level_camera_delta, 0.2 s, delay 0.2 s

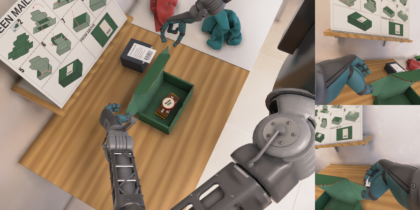R 13 924 715, -33 75 -57, -87 -1 49, 34, tips 15 23 124, 23 71 125, 6 71 125, -10 40 66. L -164 926 409, 33 74 58, 87 -1 -49, 33, tips 15 -23 124, 24 -71 125, 6 -71 126, -10 -40 66. Base. Camera 1138, -4 91 42, 100 4 0

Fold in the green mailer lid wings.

R488525480500500500501t500500500i500500500r500500499 L511526520500500500500t500500500i499500500m499500500r500500500
